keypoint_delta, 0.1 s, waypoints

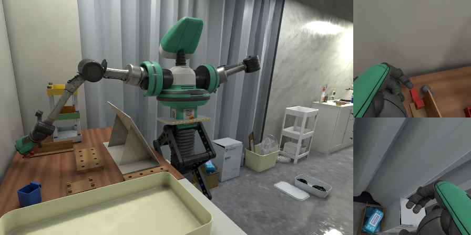R 337 183 1699, 0 100 1, -12 -1 99, 36, tips 15 21 124, 24 73 126, 6 73 126, -10 40 66, -21 39 60. L -720 425 905, -25 71 66, 88 -13 46, 38, tips 15 -10 124, 15 -83 125, 6 -44 74, -10 -41 66, -21 -39 60. Base. Camera 479, 1 25 97, 100 -4 0

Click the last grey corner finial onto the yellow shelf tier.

R500499500500501504501501495t500500500i501500500r500500500l500500500 L499500500494502497502500500t500500500i500500500m500500500r500500500l500500500 B500500500
